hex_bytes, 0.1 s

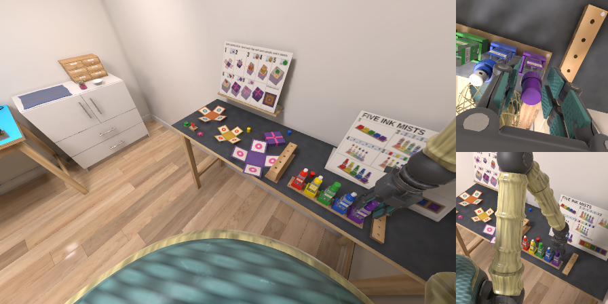R 501 523 230, 0 100 1, 78 1 -62, 39. Camera 623, 0 73 69, 100 0 0

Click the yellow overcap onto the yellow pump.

7FB7F5738800800800A5E
